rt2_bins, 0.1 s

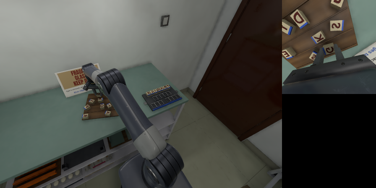R 687 150 896, 0 1 -100, 47 88 1, 34. Base. Head -26 47. Camera 14 119 1522, 61 -31 -73, -45 -90 0

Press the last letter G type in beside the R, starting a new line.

0 126 123 136 128 128 125 199 128 128 128 128 128
